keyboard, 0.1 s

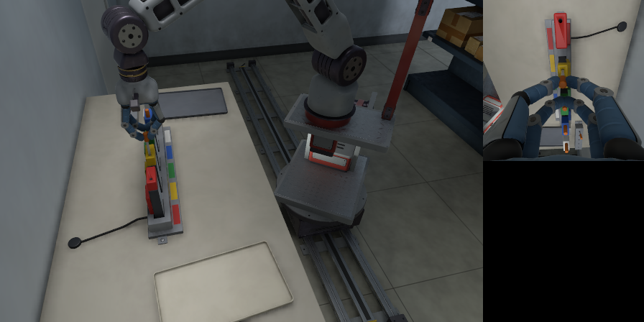R -238 508 687, -2 100 1, -98 -2 -21, 5, tips 19 -11 146, 18 10 146, -18 6 145, -18 -4 146. Base. Camera 744, 0 66 75, 100 0 0

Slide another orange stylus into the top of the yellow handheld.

> d1 f6 x5
